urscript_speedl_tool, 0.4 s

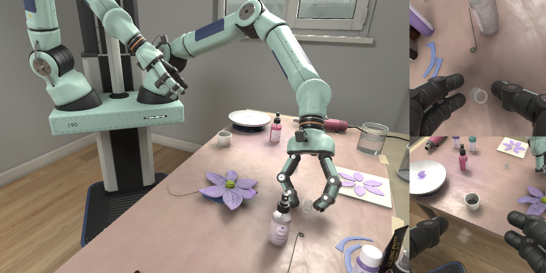R -82 217 877, 69 72 -9, -12 0 -99, 79, tips 0 -52 176, 15 50 178, -15 50 178. L 252 400 516, -15 77 -63, -80 28 53, 36, tips 0 30 176, 15 -28 178, -15 -29 178. Camera 1180, 0 41 91, 100 -1 0

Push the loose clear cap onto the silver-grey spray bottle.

speedl(in_tool([0.000, 0.000, 0.000, 0.00, 0.00, 0.00]), a=5) # right
rq_move(121) # right
set_thumb([0.000, 0.000, 0.000]) # right
set_index([0.000, 0.000, 0.000]) # right
set_middle([0.000, 0.000, 0.000]) # right
speedl(in_tool([0.000, 0.000, 0.000, 0.00, 0.00, 0.00]), a=5) # left
rq_move(211) # left
set_thumb([0.000, -0.015, 0.000]) # left
set_index([0.000, 0.011, 0.000]) # left
set_middle([0.000, 0.012, 0.000]) # left
